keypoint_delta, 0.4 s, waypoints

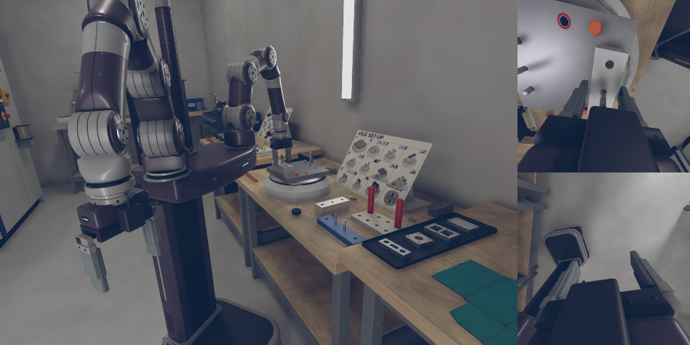R -238 282 418, 0 100 0, -50 0 -86, 94. L 89 383 1349, 0 100 0, -92 0 -38, 57. Base. Camera 537, -2 30 95, 100 6 0

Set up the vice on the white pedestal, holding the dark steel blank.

R500500499500500501500501501 L510440480490500507510500493 B500500499
